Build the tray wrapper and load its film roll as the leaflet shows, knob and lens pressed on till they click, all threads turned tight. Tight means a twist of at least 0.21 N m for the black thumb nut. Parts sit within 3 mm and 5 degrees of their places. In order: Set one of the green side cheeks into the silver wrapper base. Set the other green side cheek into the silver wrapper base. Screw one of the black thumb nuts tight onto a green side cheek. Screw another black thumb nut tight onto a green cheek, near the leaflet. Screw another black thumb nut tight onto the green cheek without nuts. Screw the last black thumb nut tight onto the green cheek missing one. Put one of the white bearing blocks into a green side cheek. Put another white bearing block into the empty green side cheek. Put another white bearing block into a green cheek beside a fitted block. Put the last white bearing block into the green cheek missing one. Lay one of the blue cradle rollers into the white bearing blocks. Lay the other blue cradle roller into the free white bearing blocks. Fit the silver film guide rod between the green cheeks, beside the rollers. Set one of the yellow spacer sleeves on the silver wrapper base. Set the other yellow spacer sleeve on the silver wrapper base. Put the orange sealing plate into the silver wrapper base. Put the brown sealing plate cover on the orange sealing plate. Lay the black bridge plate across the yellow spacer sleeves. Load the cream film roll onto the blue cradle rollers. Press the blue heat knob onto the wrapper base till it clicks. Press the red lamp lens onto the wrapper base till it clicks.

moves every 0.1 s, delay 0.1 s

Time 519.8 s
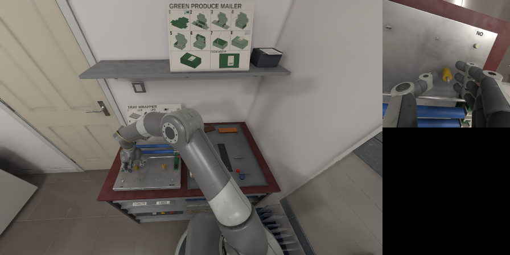C544 R413685355490599498403489480044t500466676i530532678m500533678r470533678e495566318

R513466507500506499500
R526469514500509499500
R537476520500510500500
R543484524499511500500
R544490526499511499500
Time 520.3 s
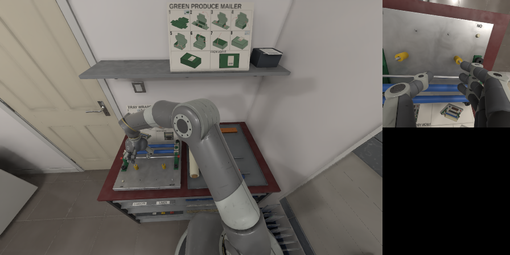C544 R426669362489599500401489494061t500457676i530541678m500541678r470541678e504555314

R544495526500511499500
R545497525500512499500
R546498526500513499500
R545499526500513499500
R545499525500513499500
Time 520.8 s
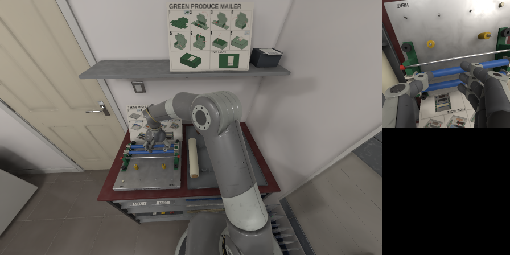C544 R451667377491600502402491518061t500457676i530541678m500541678r470541678e517550314

R545500525499513499500
R545500526499513499500
R545500526500513499500
R545500525500514499500
R545500525500514499500
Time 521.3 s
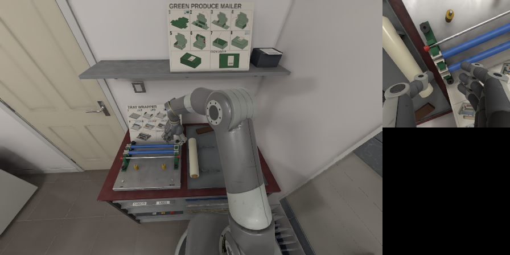C544 R476667391493600503410492542061t500457676i530541678m500541678r470541678e526549316

R546500526500514499500
R545500525500514500500
R545500525500513500500
R545500525500513499500
R545500526500514499500
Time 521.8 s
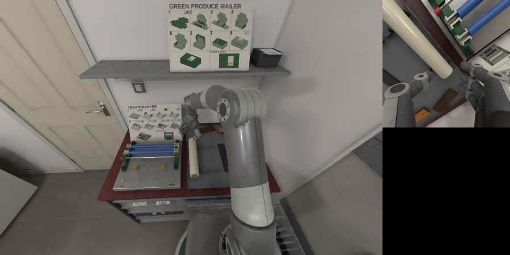C544 R501667406494600504424493565061t500457676i530541678m500541678r470541678e534550320

R545500526500514499500
R545500526500514499500
R545500525500514500500
R545500525500513500500
R545500526500513500500
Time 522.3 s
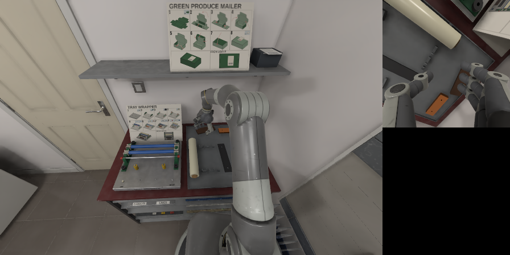C544 R527667420497600505444494583061t500457676i530541678m500541678r470541678e541556327

R545500526500513499500
R545500526500513499500
R545501525500512500500
R545504525500512500500
R545508525500512499500
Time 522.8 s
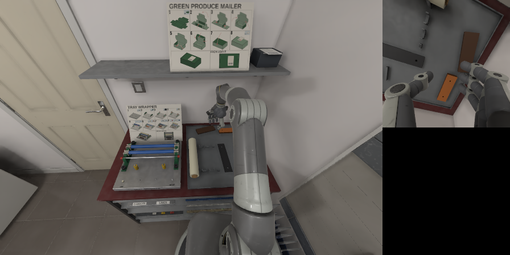C544 R552667435498600504466495594061t500457676i530541678m500541678r470541678e548568336

R543511525500512499500
R539517523500511500500
R535523521501510500500
R528528516501508500500
R518531511501507500500
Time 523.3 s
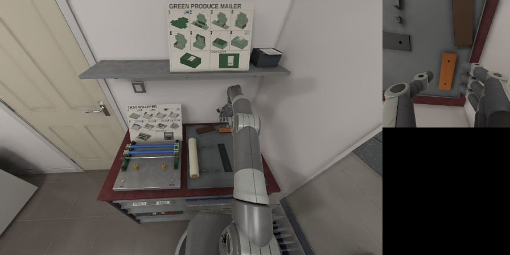C544 R573676447499600504487496599061t500457676i530541678m500541678r470541678e557592347

R510528506500506499500
R504521503500504499500
R501512501
R500504500501500500500
hold
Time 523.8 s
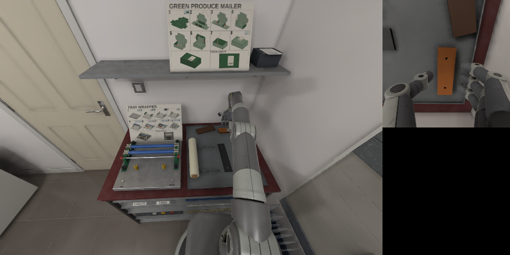C544 R578688449500600504495496600061t500457676i530541678m500541678r470541678e560607350

hold
R499505501
R499511502
R499515502
R500514501
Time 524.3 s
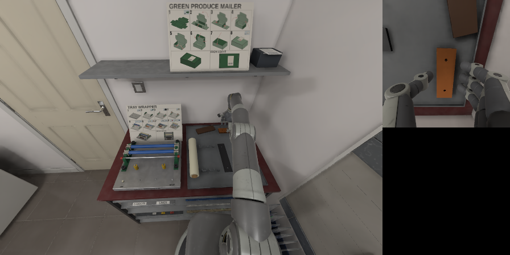C544 R577691450500600504495496600061t500457676i530541678m500541678r470541678e560608351

R500513500
R500511500
R500508500
R500505500
hold
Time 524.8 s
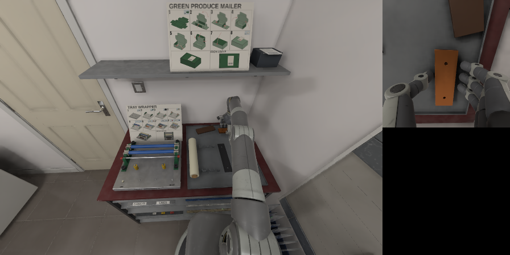C544 R577697450500600504495496600061t500457676i530541678m500541678r470541678e560612351

R501501500
Rt500504500i500496500m500496500r500496500
Rt500511500i500489500m500488500r500489500
Rt500505500i500497500m500497500r500498500
Rt500514498i500494499m500494499r500494499
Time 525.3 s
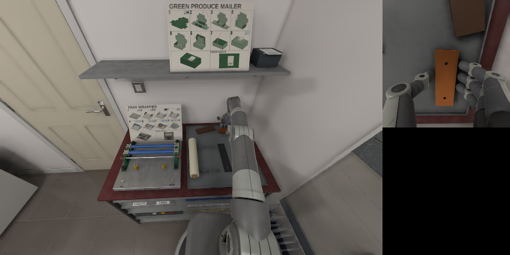C544 R577698450500600504495496600050t500461676i530535678m500535678r470535678e560613351

Rt500521495i500491498m500491498r500491498
Rt500522494i500489498m500489498r500489498
Rt500521494i500488498m500488498r500488498
hold
Rt500521493m500489497
Ri500489497
hold
R500499501
R499491501
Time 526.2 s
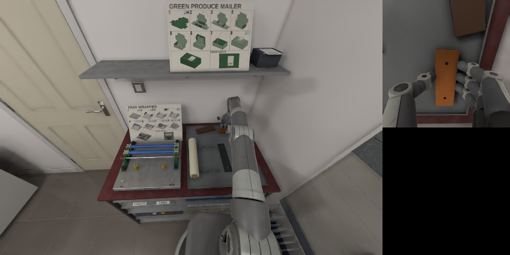C544 R577698450500600504495496600044t500465675i530532678m500533678r470533678e560613351

R499480500
R496468496
R492460492
R483460487
R475464480
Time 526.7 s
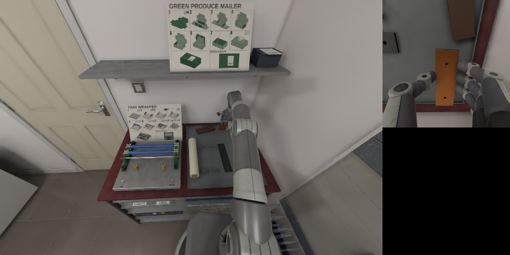C544 R575684448500600504494496600044t500465675i530533678m500533678r470533678e559600349

R469471474
R464477471
R461485469
R460490468
R460494468
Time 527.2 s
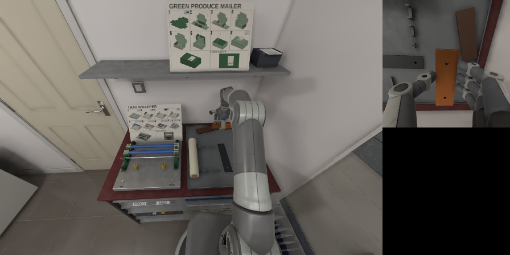C544 R556672432500600505495495600044t500465675i530533678m500533678r470533678e550571338

R460496468
R459498468
R460498468
R460499468
R460499468
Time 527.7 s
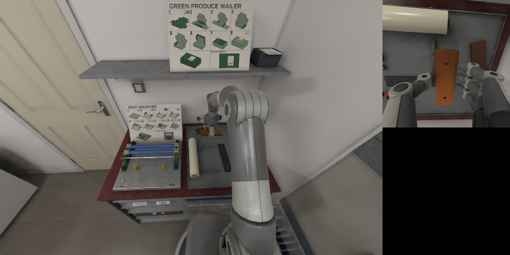C544 R533670414500600505495495600044t500465675i530533678m500533678r470533678e540555326

R460499468
R460498469
R460498469
R460499468499501500500
R460499468
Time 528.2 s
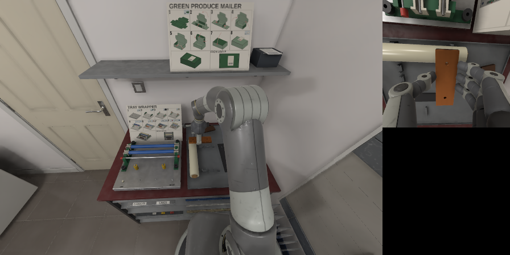C544 R511670397500600504495496600044t500465675i530533678m500533678r470533678e531547315

R459499468
R459499469
R459499468
R459499468
R459499469
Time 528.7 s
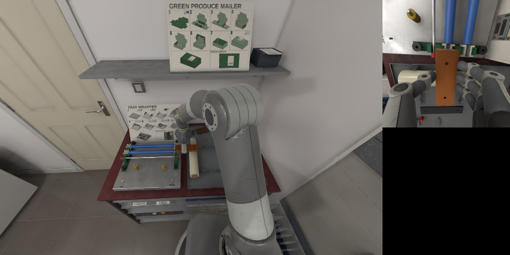C544 R488671379500600504496496600044t500465675i530533678m500533678r470533678e522542306

R460499469
R460498469
R459498469
R459499469
R459501469
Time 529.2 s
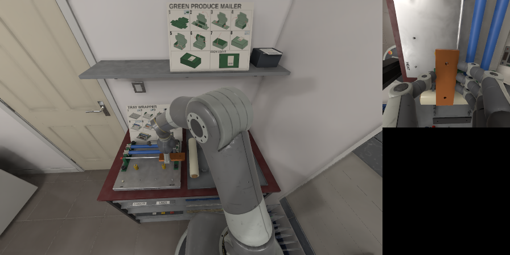C544 R465670361500600504496496600044t500465675i530533678m500533678r470533678e514540298

R459501469
R459503469
R460506470
R462512471
R464517473
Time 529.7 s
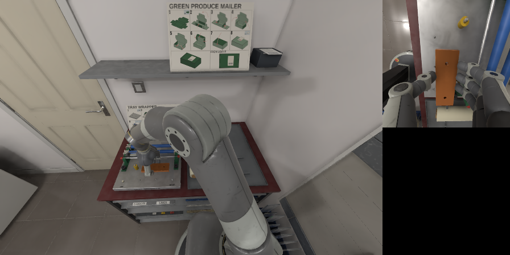C544 R442673344500600504496496600044t500465675i530533678m500533678r470533678e504542294

R472521479
R482524486500501501500
R492522493
R498516498
R500508500
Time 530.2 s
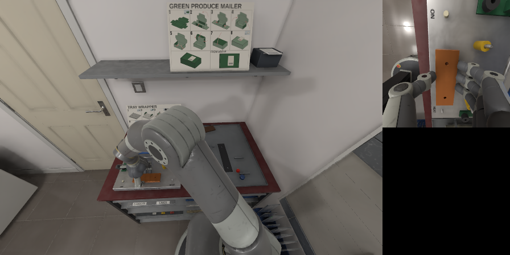C544 R431686336500600504496496600044t500465675i530533678m500533678r470533678e493549294

hold
hold
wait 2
Rt500521494r500488497
R500499500500500499500
R500499500500500498500
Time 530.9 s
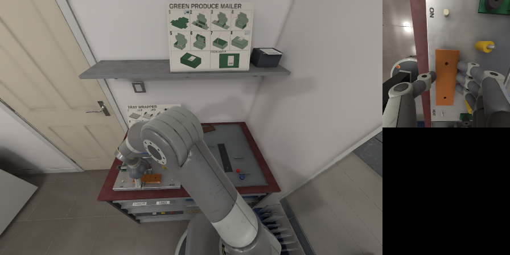C544 R431687336499600504496496600044t500465675i530533678m500533678r470533678e492550295

R500500500500500498500
R500502500
R500503500
R500504500
R501504500
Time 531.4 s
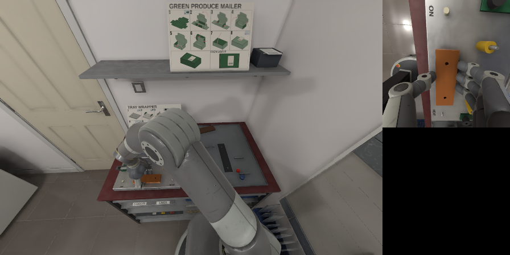C544 R431688336502600504496496600044t500465675i530533678m500533678r470533678e491551295

R501503500
R501502500
hold
hold
R500501500t500512497i500494499m500494499r500493498
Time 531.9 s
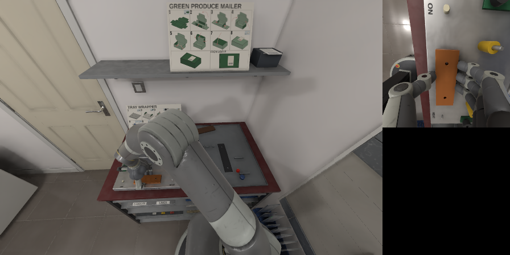C544 R431690336502600504496496600044t500465675i530533678m500533678r470533678e490552296

Rt500501500i500499500m500499500r500499500
Rt500499500i500501500m500501500r500501500
Rt500498500i500503500m500503500r500503500
Rt500497500i500504500m500504500r500504500
Rt500495500i500505500m500505500r500505500
Rt500493500i500504500r500504500
Rt500493500
Rt500494500
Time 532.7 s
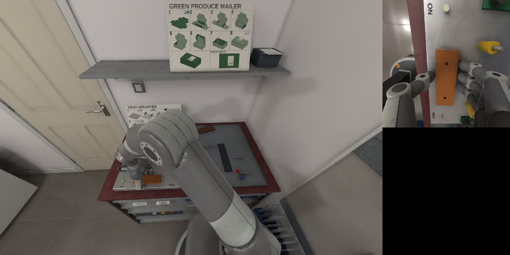C544 R431690336502600504496496600055t500461675i530539678m500539678r470539678e490552296

Rt500495501m500501500
R500496499t500494501i500503500m500503500r500503500
R500487500t500497500
R502476502t500501500
R506468506500499500500t500502500
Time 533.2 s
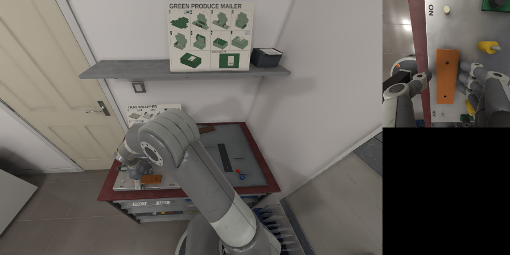C544 R431688336502600504496496600065t500453676i530541678m500541678r470541678e491551295

R512466514500498500500
R519468523500498500500
R525474530499498500500
R529481535499498500500
R531487538500497500500
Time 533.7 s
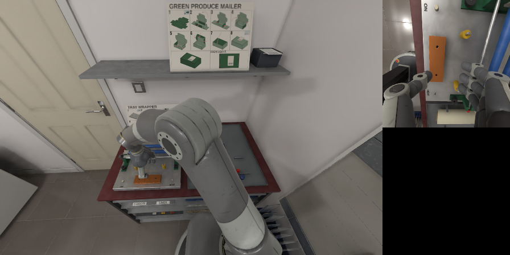C544 R439671346501600504493496600064t500455676i530542678m500542678r470542678e502544294

R532492538500497500500
R533496538500498499500
R533498539500498499500
R533499539500497500500
R533500539499497500500
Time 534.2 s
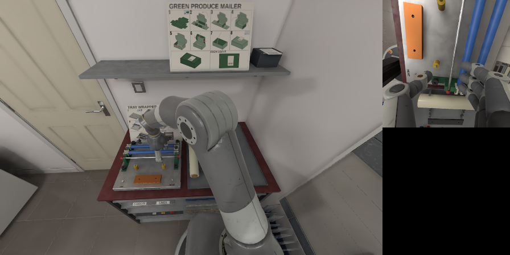C544 R457667367501600503488497599064t500455676i530542678m500542678r470542678e510544301

R533500539500498500500
R532500539500498500500
R532500538500497500500
R533500539500497500500
R533500539500497500500
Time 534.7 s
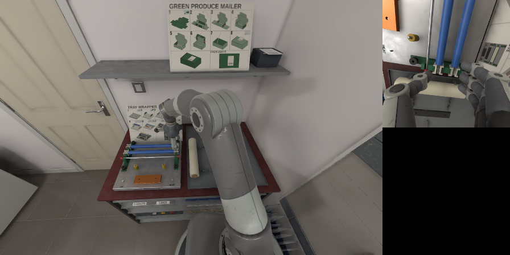C544 R475667389501600502483498598064t500455676i530542678m500542678r470542678e516549312

R533500539500497500500
R533500538500498500500
R533500538501498500500
R532500539501497500500
R532500539500497500500
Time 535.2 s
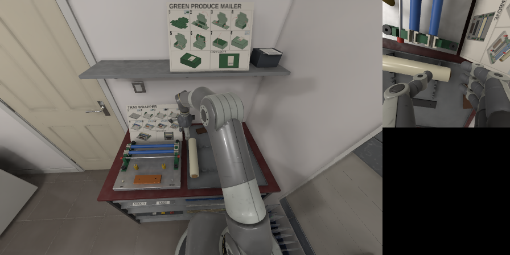C544 R493667411500600502478498597064t500455676i530542678m500542678r470542678e523557324

R533501539500498500500
R532503538500498500500
R532506538500497500500
R532510538501497500500
R529515535501498500500
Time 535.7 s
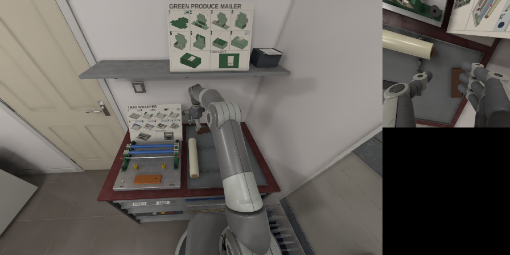C544 R511668432500600501472500596064t500455676i530542678m500542678r470542678e530573338

R525519530501498500500
R522523526
R516527520500499500500
R511530514500498500500
R505526508
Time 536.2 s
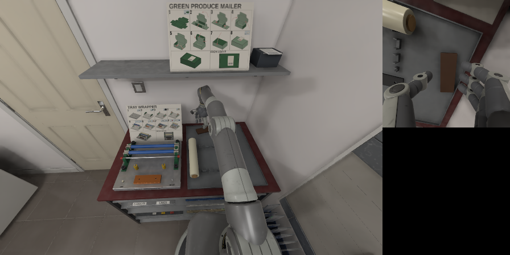C544 R524679448500600500469500595064t500455676i530542678m500542678r470542678e534600350

R502518503
R500509501
hold
hold
hold
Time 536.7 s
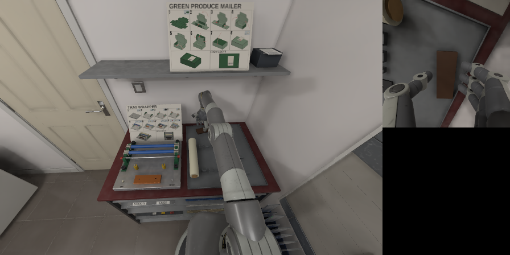C544 R526688450500600501468499595064t500455676i530542678m500542678r470542678e535609352

hold
hold
R500506500
R499512500
R499516500
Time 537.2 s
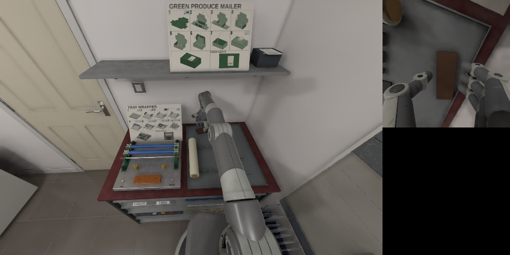C544 R525690450500600501468499595064t500455676i530542678m500542678r470542678e535609352

R499515500
R500513500
R500511501
R500509500
R500506500
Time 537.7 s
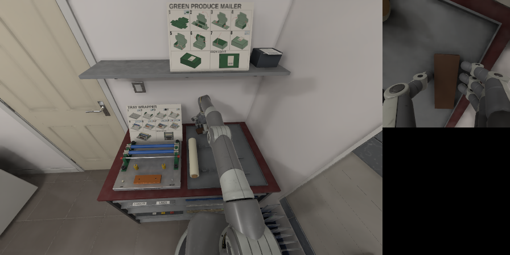C544 R525698450500600500468500595064t500455676i530542678m500542678r470542678e535614352

hold
hold
hold
Rt500505500i500495500m500495500r500495500
hold
Rr500495500
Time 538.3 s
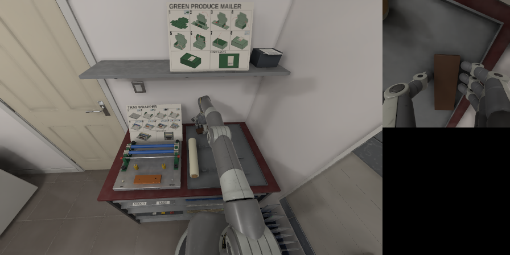C544 R525698450500600501468499595063t500455676i530541678m500542678r470541678e535615352

R500503501t500505500i500495500m500495500r500495500
Rt500505500i500495500m500495500r500495500
Rm500495500
Rt500503500i500500499m500500499r500499500
Rt500507498i500498499m500500499r500498499
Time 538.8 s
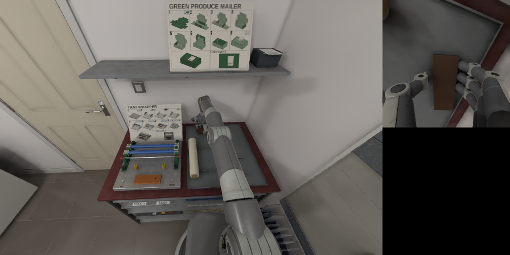C544 R525698450500600500468500595056t500457676i530535678m500536678r470536678e535615353

Rt500511498i500497499m500498499r500496499
Rt500511498i500496500m500496500
Rr500495499
Rt500510498i500495499
Rm500496499r500494499
Rt500511498
hold
R500497500
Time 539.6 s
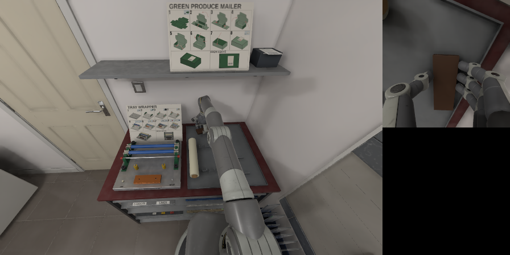C544 R525698450500600501468500595054t500458676i530535678m500535678r470535678e535615353

R500488500
R499475499
R497465495500501500500
R491460489500502500500
R483460481500502500500
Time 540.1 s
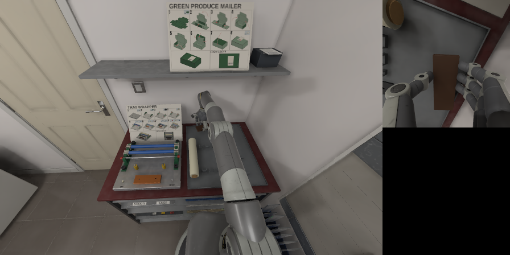C544 R524686448500600501469499595054t500459676i530535678m500535678r470535678e534606351

R477464473500503500500
R472471468
R469480464499502500500
R468488462499503500500
R466493461499503500500
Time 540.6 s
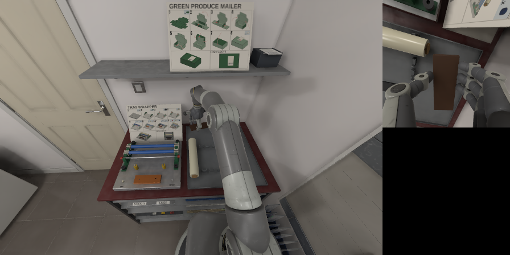C544 R509671432500600501473499596053t500459676i530535678m500535678r470535678e530576340

R466496461499502500500
R466498461499503500500
R466499461500503500500
R466499461500502500500
R466500461499503500500
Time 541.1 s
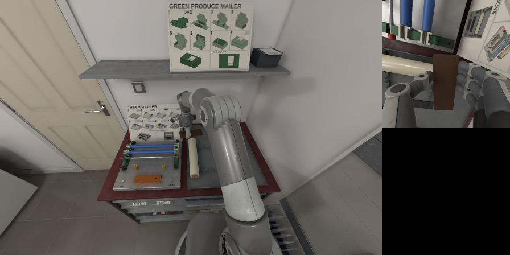C544 R490669410500600502479498598053t500459676i530535678m500535678r470535678e522559326

R466500461499503500500
R466500461499502500500
R466499461499503500500
R466500461499503500500
R466500461500502500500
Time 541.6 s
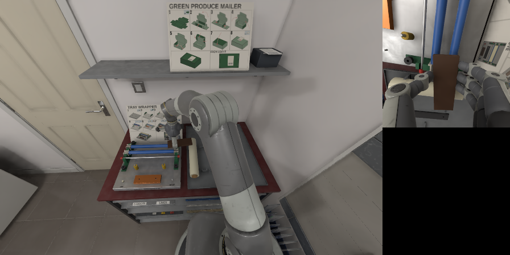C544 R471669388500600501484499599053t500459676i530535678m500535678r470535678e515551314

R466500461500503500500
R467500461499503500500
R467500462499502500500
R466500462500502500500
R466501461500503500500
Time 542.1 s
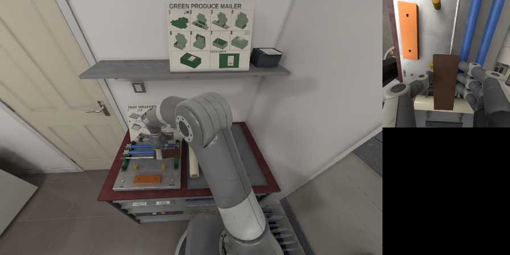C544 R453669366500600501489499599053t500459676i530535678m500535678r470535678e508547304

R466503461
R467506461499502500500
R468510462499503500500
R469515464500502501500
R473521470500502501500
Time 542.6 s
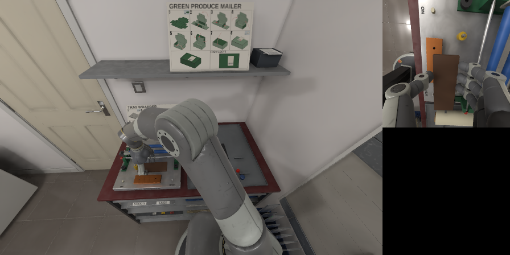C544 R434673345501600500494500600053t500459676i530535678m500535678r470535678e499546296

R481525479
R489524488
R496520495
R500512498500501501500
R501505500
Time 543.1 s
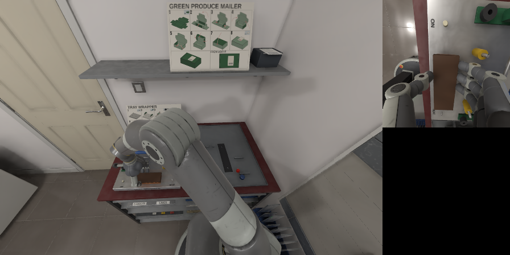C544 R427685336500600500496500600053t500459676i530535678m500535678r470535678e491552296

R500500501500500500500
hold
hold
hold
R500500499501499500500
R500501499501499499500
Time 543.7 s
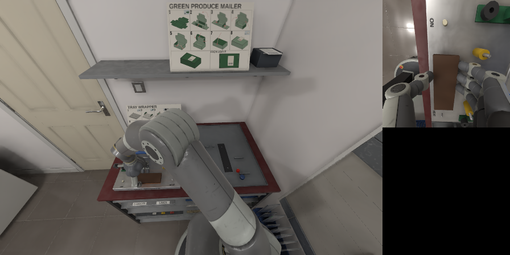C544 R427686336500600500496500600053t500459676i530535678m500535678r470535678e490552296

R500503499
R501505500
R501505501t500510499i500495500m500495499
R501505500
R500506500
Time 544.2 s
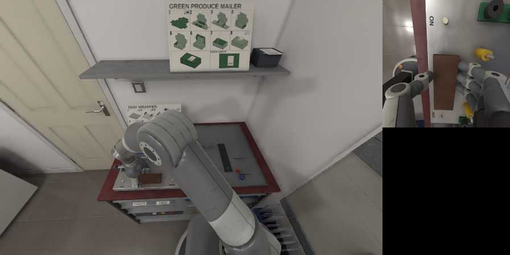C544 R427688336501600501496499600053t500459676i530535678m500535678r470535678e489553296

R500504500
R500501500
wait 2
Rt500505499i500498499m500497499r500497499
Rt500499500i500499500m500499500r500499500
Rt500498500i500502500m500502500r500502500
Rt500497500i500503500m500503500r500503500
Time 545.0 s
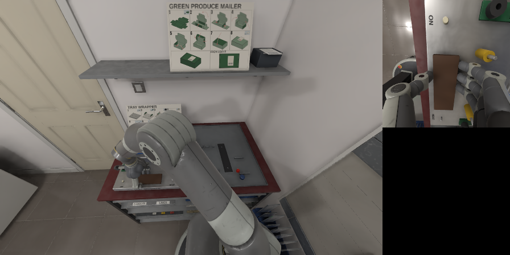C544 R427689336501600501496499600055t500457676i530536678m500536678r470536678e489554297

Rt500497500i500504500m500504500r500504500
hold
Rt500501500i500504500m500503500r500503500
Rt500501500
R500495500i500502500r500502500
R500485500
